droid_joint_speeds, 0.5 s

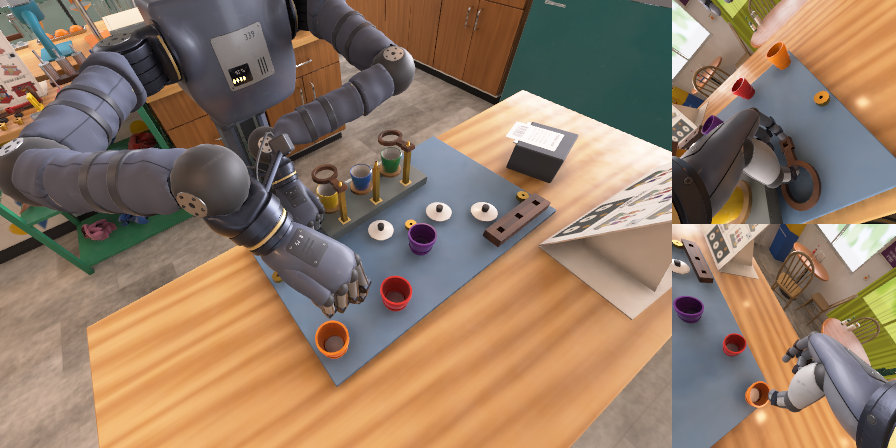R joints 90 39 -81 76 83 -62 8, 680 -181 197, 0 0 -100, 86 50 0, 32, tips 15 14 124, 15 79 125, 6 44 74, -10 40 66, -21 39 60. L joints 78 0 -100 100 40 -89 102, 453 -118 27, 0 0 -100, -100 5 0, 29, tips 15 -15 125, 16 -74 125, 7 -44 65, -10 -41 58, -22 -41 52. Torso joints 700. Base. Camera 860 -269 589, -54 32 -78, 61 78 -10

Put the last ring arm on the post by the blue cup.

[0.00, 0.00, 0.00, 0.00, 0.00, 0.00, 0.00, 0.00, 0.000, -0.049, -0.003, 0.017, 0.049, -0.002, 0.000, 0.118, 0.099, 0.000, 0.000, 0.000, 0.000, 0.000, 0.000, 0.00, 0.00, 0.00, 0.00, 0.00, 0.00, 0.00, 0.85, 0.000, 0.000, 0.000, 0.000, 0.000, 0.000, 0.000, -0.001, -0.003, 0.000, -0.002, -0.002, -0.001, -0.002, -0.002, 0.000, 0.000, 0.000, 0.000]
